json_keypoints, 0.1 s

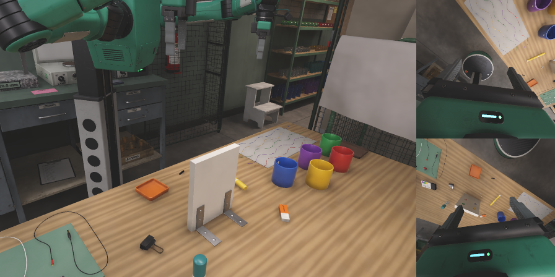R 375 -467 414, 0 0 -100, 0 100 0, 110. L 610 -36 362, 0 0 -100, 0 -100 0, 110. Camera 544 -1176 507, -9 90 -43, 99 13 7
{"right": {"points": [374.9, -467.3, 534.4, 374.9, -532.1, 414.3, 374.9, -402.1, 414.5]}, "left": {"points": [610.6, -35.7, 481.5, 610.5, -100.6, 361.5, 610.4, 29.4, 361.6]}}

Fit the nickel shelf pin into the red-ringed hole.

{"right": {"points": [374.4, -467.3, 534.2, 374.4, -532.2, 414.2, 374.3, -402.2, 414.3]}, "left": {"points": [610.1, -35.8, 481.6, 610.1, -100.7, 361.5, 609.9, 29.3, 361.7]}}
